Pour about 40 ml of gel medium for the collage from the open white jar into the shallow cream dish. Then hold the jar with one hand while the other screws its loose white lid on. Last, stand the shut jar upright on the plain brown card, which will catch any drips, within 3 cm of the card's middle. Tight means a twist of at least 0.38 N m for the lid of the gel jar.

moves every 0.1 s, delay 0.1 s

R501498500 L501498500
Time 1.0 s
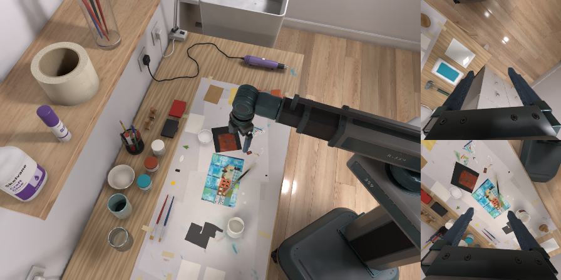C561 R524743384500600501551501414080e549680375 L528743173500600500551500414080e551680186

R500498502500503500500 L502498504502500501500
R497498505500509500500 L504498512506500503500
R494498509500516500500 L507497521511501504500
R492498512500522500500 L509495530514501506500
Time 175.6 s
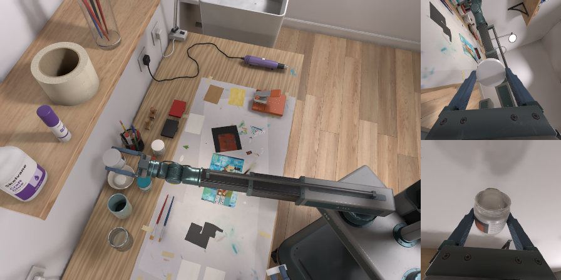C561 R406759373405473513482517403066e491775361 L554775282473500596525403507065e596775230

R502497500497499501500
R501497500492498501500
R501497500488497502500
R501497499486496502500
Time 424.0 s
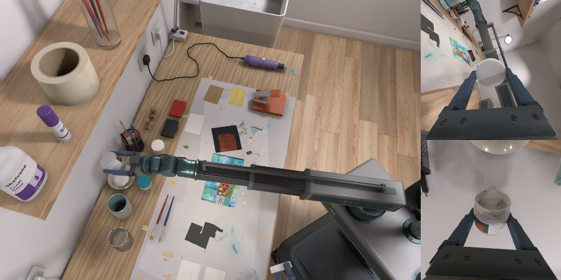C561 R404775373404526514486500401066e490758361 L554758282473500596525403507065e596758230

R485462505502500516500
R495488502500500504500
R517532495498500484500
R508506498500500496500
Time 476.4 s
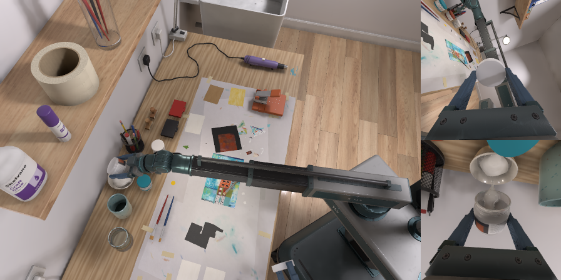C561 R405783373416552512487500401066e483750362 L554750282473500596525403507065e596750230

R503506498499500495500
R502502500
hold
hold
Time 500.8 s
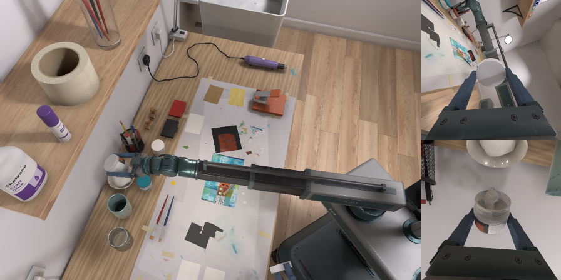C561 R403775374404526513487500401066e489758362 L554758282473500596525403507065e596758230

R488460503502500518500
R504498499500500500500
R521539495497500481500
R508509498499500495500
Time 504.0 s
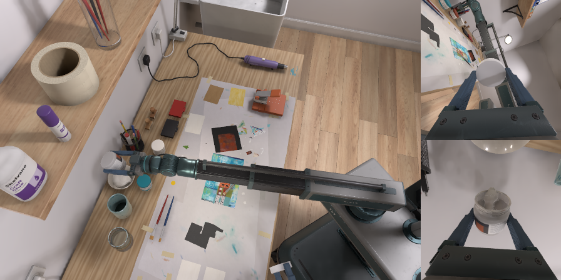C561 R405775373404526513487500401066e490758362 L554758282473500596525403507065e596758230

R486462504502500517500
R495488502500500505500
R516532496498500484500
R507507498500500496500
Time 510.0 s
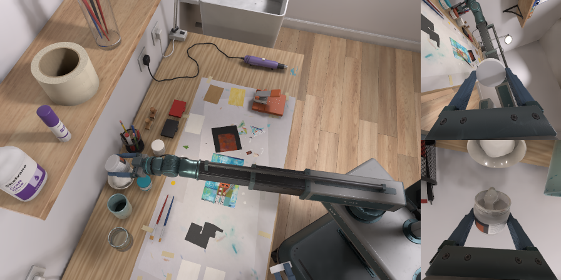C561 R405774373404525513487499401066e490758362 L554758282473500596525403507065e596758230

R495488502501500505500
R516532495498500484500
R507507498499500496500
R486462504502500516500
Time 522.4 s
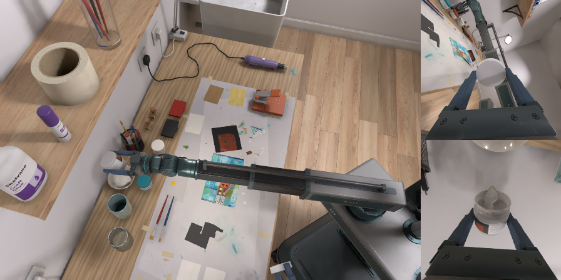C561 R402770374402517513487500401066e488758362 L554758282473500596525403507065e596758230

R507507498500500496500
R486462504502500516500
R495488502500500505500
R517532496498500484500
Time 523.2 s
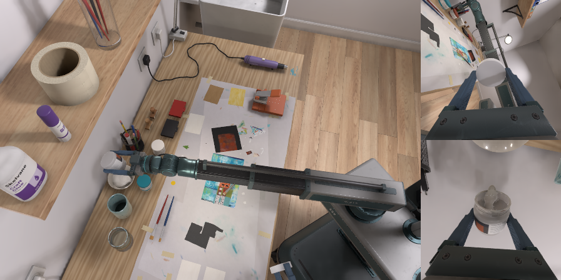C561 R402770374402518513487499401066e488758362 L554758282473500596525403507065e596758230

R507506498500500496500
R486462504502500517500
R495488501501500505500
R517532496498500484500
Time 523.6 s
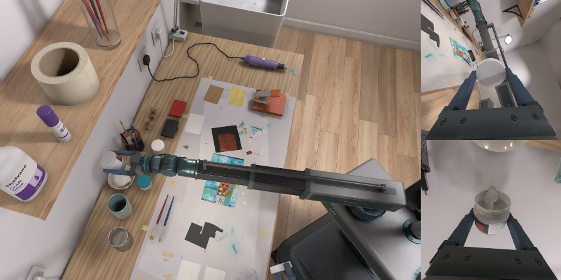C561 R402770374402517513487500401066e488758362 L554758282473500596525403507065e596758230

R507507498499500496500
R486463504502500516500
R495488502501500505500
R517532496498500484500
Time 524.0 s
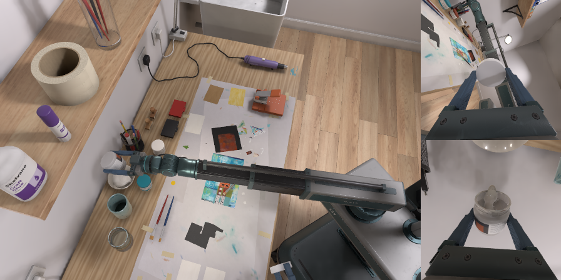C561 R402770374402518513487500401066e488758362 L554758282473500596525403507065e596758230

R507506498499500496500
R486462504502501517500
R495488502501500505500
R517532495498500484500
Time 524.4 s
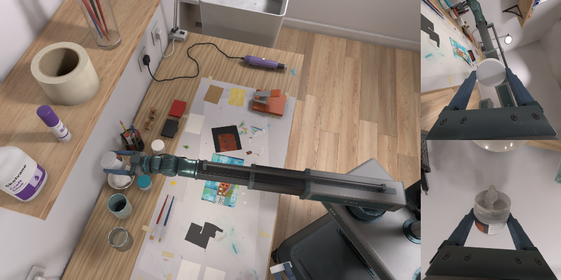C561 R402770374402517513486499401066e488758362 L554758282473500596525403507065e596758230

R507507498500500496500
R486462504502500516500
R495488502501500505500
R517532496498500484500
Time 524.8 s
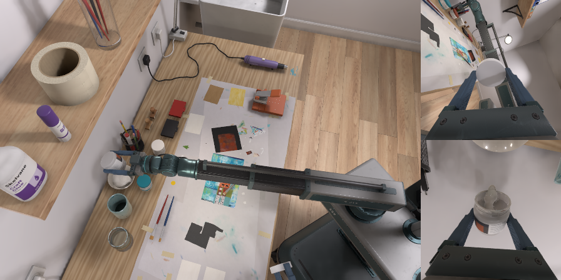C561 R402770374402517513487500401066e488758362 L554758282473500596525403507065e596758230

R507507498499500496500
R486462504502500516500
R495488502501500505500
R517532496498500484500
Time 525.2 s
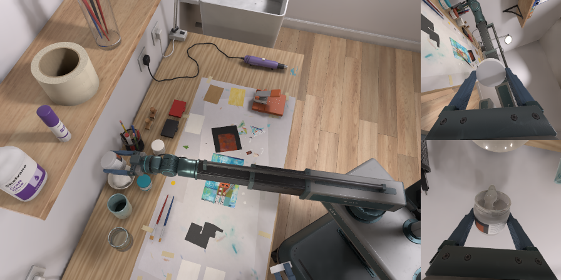C561 R402770374402518513487500401066e488758362 L554758282473500596525403507065e596758230

R507507498499500496500
R486462504502500516500
R495488502501500505500
R517532496498500484500
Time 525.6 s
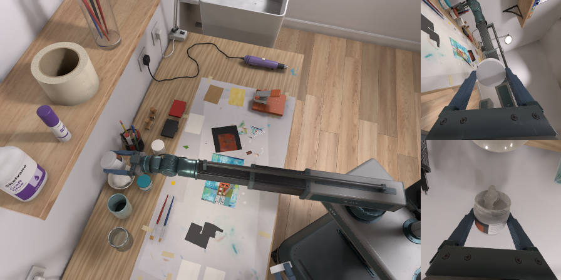C561 R402770374402518513487500401066e488758362 L554758282473500596525403507065e596758230

R507507498499500496500
R486462504502500517500
R495488502501500505500
R517532496498500484500
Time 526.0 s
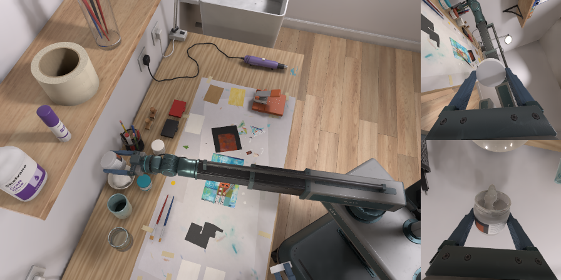C561 R402770374402517513487499401066e488758362 L554758282473500596525403507065e596758230

R507507498500500496500
R486462504502500516500
R495488501501500505500
R517532496498500484500
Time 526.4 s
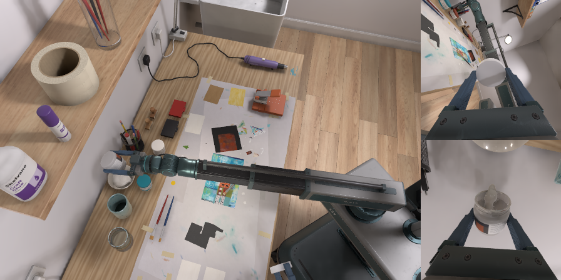C561 R402770374402518513487500401066e488758362 L554758282473500596525403507065e596758230

R507507498499500496500
R486462504502500517500
R495488502501500505500
R517532496498500484500
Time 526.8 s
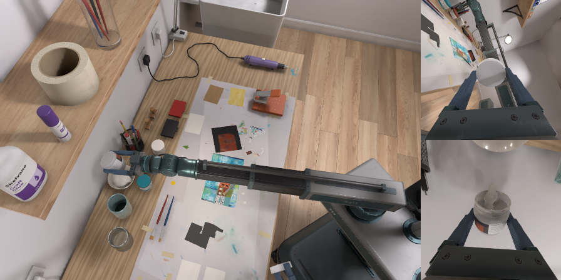C561 R402770374402517513487500401066e488758362 L554758282473500596525403507065e596758230

R507507498499500496500
R485460504502500517500
R488476504502500510500
R506517499499500491500
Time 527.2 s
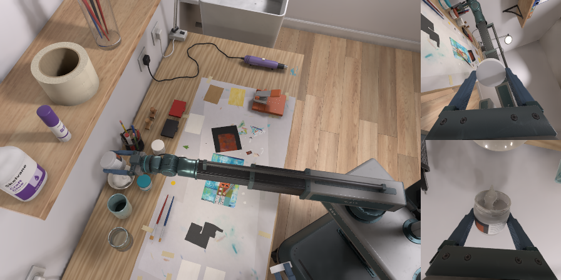C561 R401768374402515513487500401066e488758362 L554758282473500596525403507065e596758230

R512525497498500487500
R507511498
hold
hold
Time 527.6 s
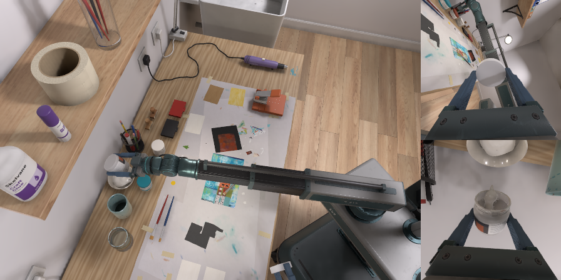C561 R404775374404526513487499401066e489758362 L554758282473500596525403507065e596758230

hold
hold
hold
hold
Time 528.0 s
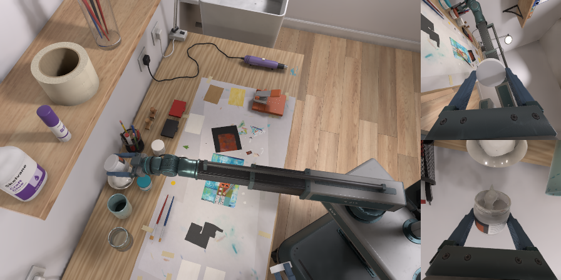C561 R403775374404526513487499401066e489758362 L554758282473500596525403507065e596758230

R493474502502500511500
R488460504503501518500
R504498499500500500500
R521539494497500481500
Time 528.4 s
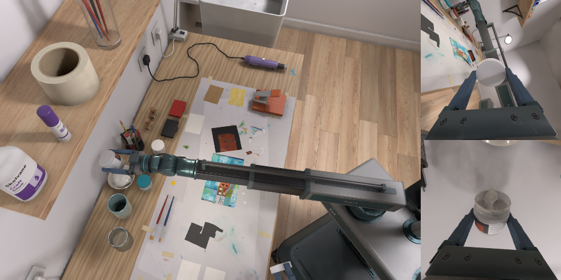C561 R401769374402517513486500401066e488758362 L554758282473500596525403507065e596758230

R508509498499500495500
R486463504502500516500
R495488501501500505500
R517532496498500484500
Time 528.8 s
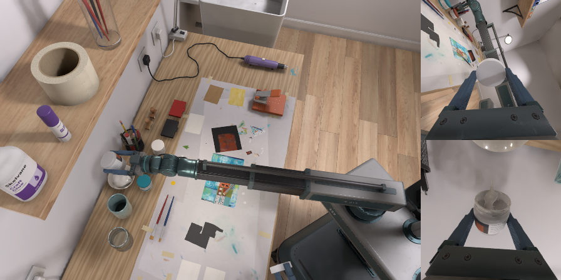C561 R402770374402517513487500401066e488758362 L554758282473500596525403507065e596758230

R508507498500500496500
R486462504502500517500
R495488501500500505500
R517532496498500484500
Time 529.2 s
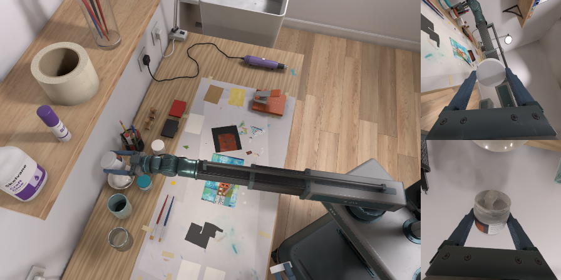C561 R402770374402517513487499401066e488758362 L554758282473500596525403507065e596758230

R507507498500500496500
R486463504502500516500
R495488502500500505500
R517532496498500484500
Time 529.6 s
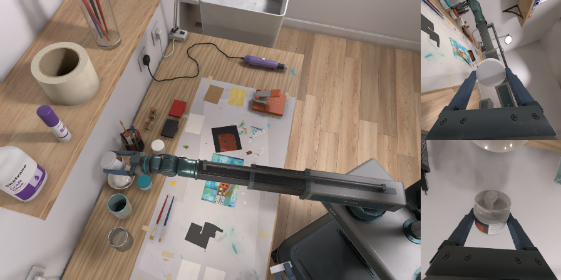C561 R402770374402518513487499401066e488758362 L554758282473500596525403507065e596758230

R507506498500500496500
R486462504502500517500
R495488502501500505500
R516532496498500484500
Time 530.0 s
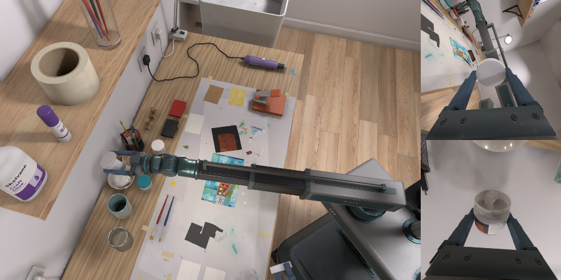C561 R402770374402517513487500401066e488758362 L554758282473500596525403507065e596758230

R507507498499500496500
R486462504502500516500
R495488502501500505500
R517532496498500484500
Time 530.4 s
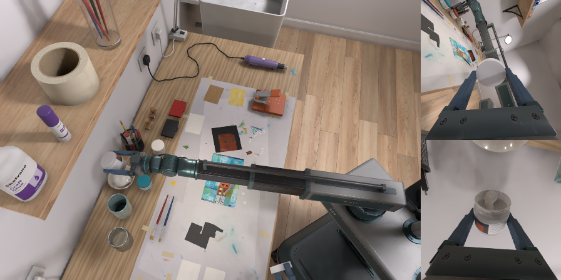C561 R402770374402518513487500401066e488758362 L554758282473500596525403507065e596758230

R507507498499500496500
R486462504502500516500
R495488502501500505500
R517532496498500484500
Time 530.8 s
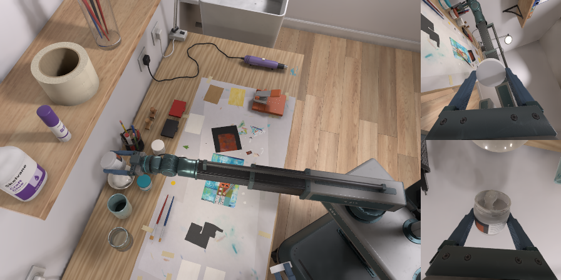C561 R402770374402518513487500401066e488758362 L554758282473500596525403507065e596758230

R507506498500500496500
R486462504502500517500
R495488502501500505500
R517532496498500484500
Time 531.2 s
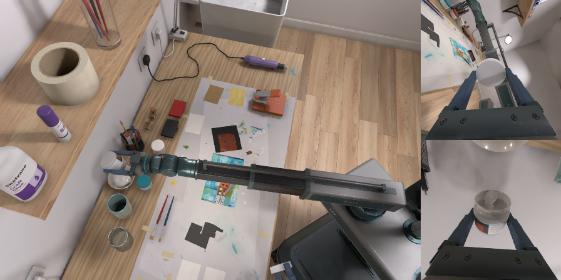C561 R402770374402517513487500401066e488758362 L554758282473500596525403507065e596758230

R507507498499500496500
R486463504502501516500
R495488502501500505500
R516532495498500484500
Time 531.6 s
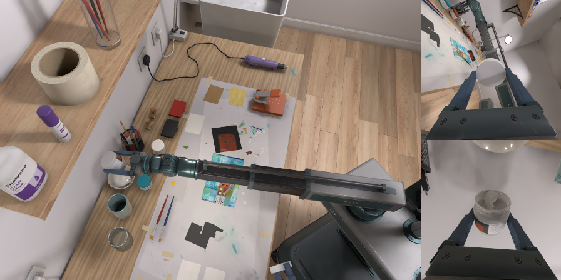C561 R402770374402518513486500401066e488758362 L554758282473500596525403507065e596758230

R507506498499500496500
R486462504502500517500
R495488502501500505500
R516532496498500484500
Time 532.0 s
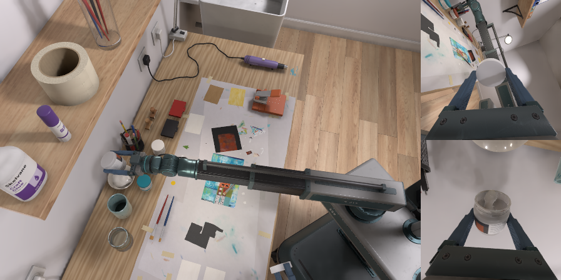C561 R402770374402517513487500401066e488758362 L554758282473500596525403507065e596758230

R507507498500500496500
R486462504502500516500
R495488502500500505500
R517532496498500484500
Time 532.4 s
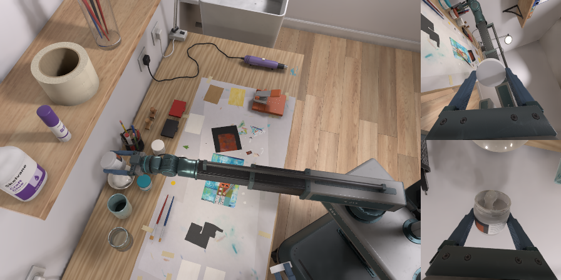C561 R402770374402518513487499401066e488758362 L554758282473500596525403507065e596758230

R507507498500500496500
R486462504502500516500
R495488502500500505500
R517532496498500484500
